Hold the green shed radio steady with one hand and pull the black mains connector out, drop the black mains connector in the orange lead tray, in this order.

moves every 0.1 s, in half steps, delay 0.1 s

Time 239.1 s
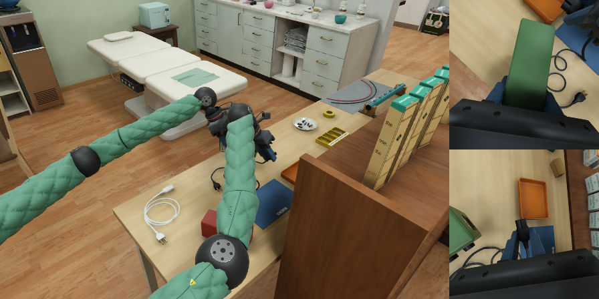C537 R546676468556583498565455439022e496646343 L510681499548587486474499404060e370673464

R610518505527524479500 L583502533500454498500
R604524501530516485500 L577500532500456498500
R590522499530510489500 L567500528502462498500
R566518496524506493500 L549498521502470498500
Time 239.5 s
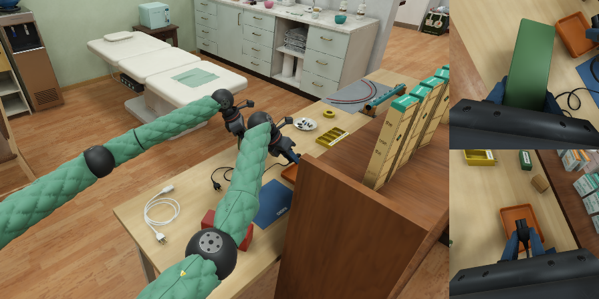C537 R569681471566575503548461421022e490648349 L527683507550587502506499400060e385668458

R538510495516502498500 L530494511502482498500
R512504494508500498500
L502494500502496500500
R494498488
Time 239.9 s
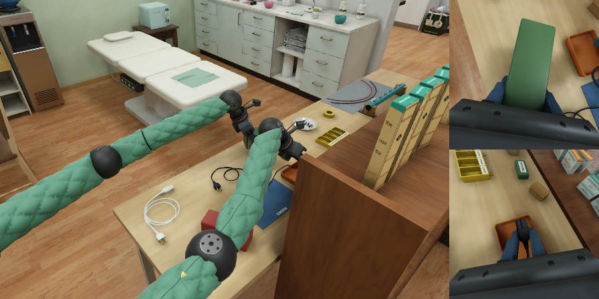C537 R577683472568573508545468417022e489650349 L533683510549587508517499401060e393665453

hold
hold
R494502490 L500500496
R494506490 L498508496
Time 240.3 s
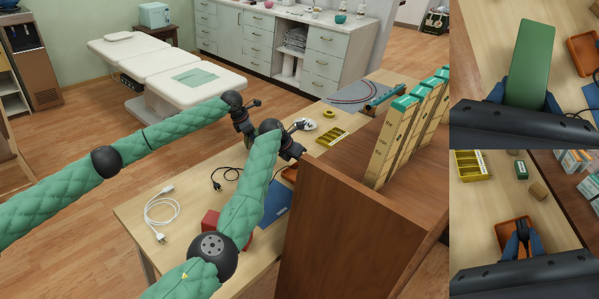C537 R577683471568573508545468417022e490651348 L533683510549587509518500402060e394665453

R496514490 L498520496500502498500
R496518488 L498526496e520514489
R494522488 L500528496500500498500e522512489
R496520488 L500518496
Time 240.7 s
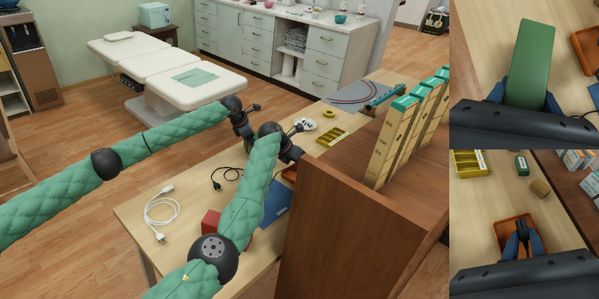C537 R577687471568573508545467417022e491652348 L533689510549587508517500401060e393668454

R496514490 L498508496
R496508490502500500520 L496504498500500500528
R494502490
hold
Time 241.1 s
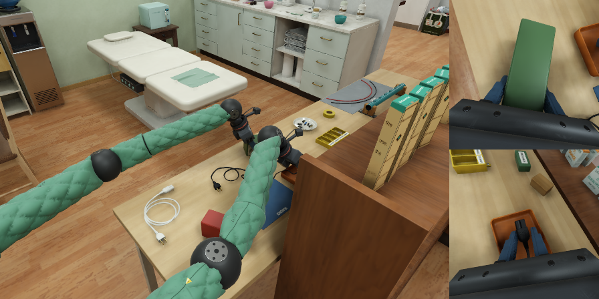C537 R577691471568573509545468417039e492654347 L533692510549587508517500401075e392669454

L500498496
hold
hold
hold
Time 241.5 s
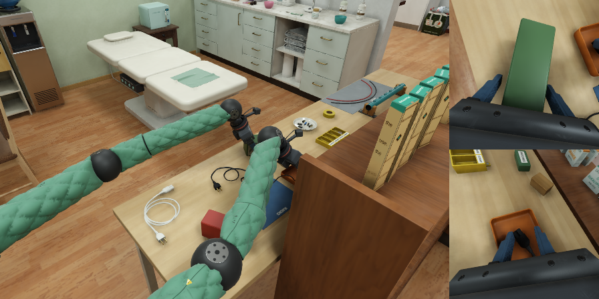C537 R577691471568573509545468417042e493655347 L533692510549587508517500401088e392670454

hold
hold
R494488492 L496486496
R492476494500500500505 L492472496
R486460496 L486452494
